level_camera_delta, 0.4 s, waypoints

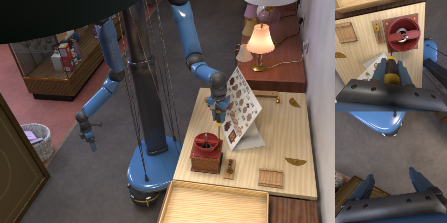R -617 1385 1510, 0 100 0, 53 0 -85, 94. L 142 1056 1266, 0 100 -1, -83 1 56, 30. Base. Camera 2111, -6 61 79, 99 10 0

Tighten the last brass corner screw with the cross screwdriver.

R500500500 L500506500500547500470 B500500500
